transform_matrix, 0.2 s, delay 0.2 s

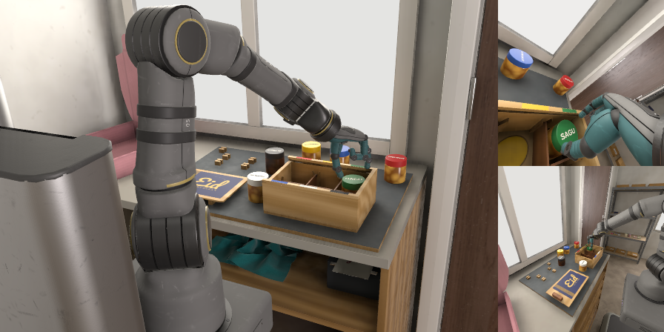R 480 -152 97, 11 -12 -99, 68 -72 16, 33, tips 13 8 104, 13 70 105, 5 37 54. Base. Camera -398 -376 500, 81 43 -40, 45 -89 -6
matrix: 0.727 0.677 0.113 0.480 0.686 -0.717 -0.119 -0.152 0.001 0.164 -0.986 0.097; gripper: 0.033; thumb: 0.013 0.008 0.104; index: 0.013 0.070 0.105; middle: 0.005 0.037 0.054
base: 0.000 0.000 0.000

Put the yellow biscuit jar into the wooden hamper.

matrix: 0.710 0.700 0.078 0.530 0.704 -0.705 -0.084 -0.108 -0.004 0.114 -0.993 0.124; index: 0.013 0.069 0.105; middle: 0.005 0.037 0.061
